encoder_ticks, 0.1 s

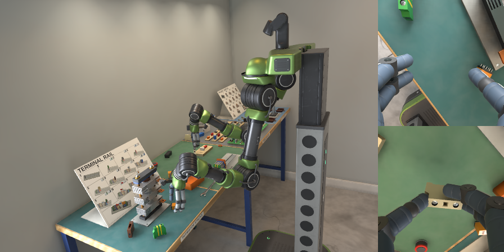R joints -34 28 98 -37 -111 -118, 553 33 131, 0 9 -100, -70 71 7, 25, tips 0 -22 144, 12 11 143, -12 30 147. L joints 64 9 117 52 -112 102, 358 565 93, 20 12 -97, 80 -60 9, 68, tips 0 43 146, 12 -42 147, -12 -42 147. Torso joints 577. Base. Camera -293 1404 779, 51 -80 -31, -86 -51 -10
1666,2367,3169,1624,790,704,25,0,-22,144,12,11,143,-12,30,147,2776,2154,3375,2635,773,3204,68,0,43,146,12,-42,147,-12,-42,147,577,0,0,2048

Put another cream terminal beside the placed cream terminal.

1632,2289,3331,1684,799,533,12,0,-16,142,12,16,144,-12,14,143,2776,2154,3375,2635,773,3204,69,0,43,146,12,-42,147,-12,-43,147,577,0,0,2048
